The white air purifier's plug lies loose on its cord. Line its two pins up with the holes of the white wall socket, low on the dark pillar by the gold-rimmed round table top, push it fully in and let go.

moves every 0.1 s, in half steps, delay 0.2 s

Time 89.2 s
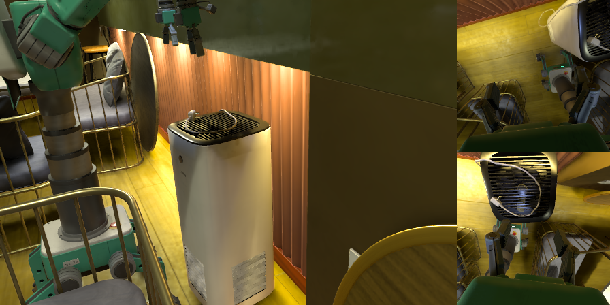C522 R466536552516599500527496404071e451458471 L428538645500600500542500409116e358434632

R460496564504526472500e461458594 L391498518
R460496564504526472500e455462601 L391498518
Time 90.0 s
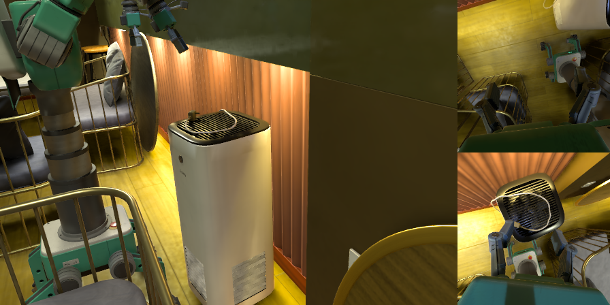C522 R453535575548587493495495400068e435445505 L394538650500600499542499409116e324436659

R472496543501518479500 L477496500502500501500e472542558
R476496538501516481500 Le489524530
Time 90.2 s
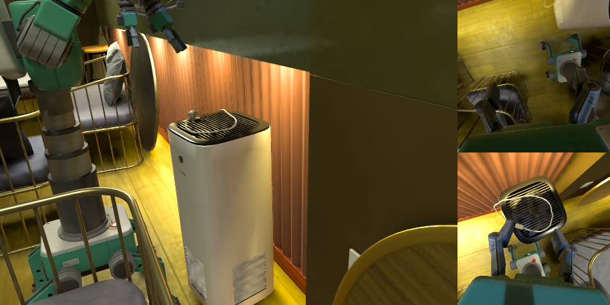C522 R451535579553584491488496401068e430444512 L391538651500600500542500409116e319442667

R479496529502514484500
R485496518502510488500
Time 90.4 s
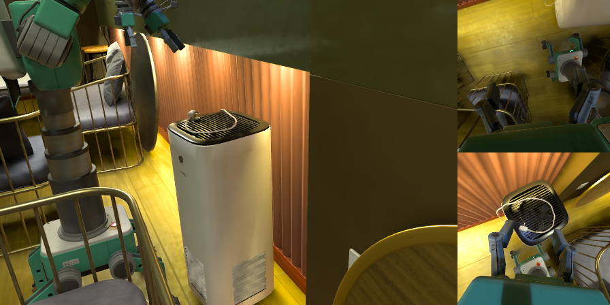C522 R448535584559580487482497402068e425445520 L389538651500600500542500409116e317444671

R490496509503506492500
hold
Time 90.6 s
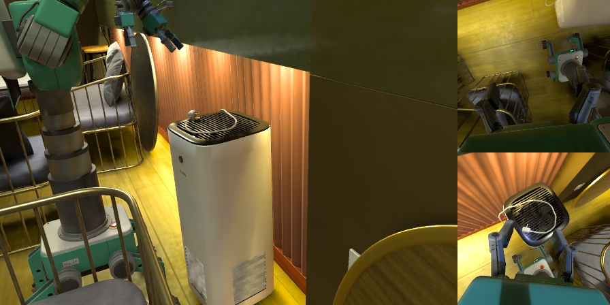C522 R446535586562577485478499402068e421445524 L390538651500600500542500409116e317444671

hold
hold
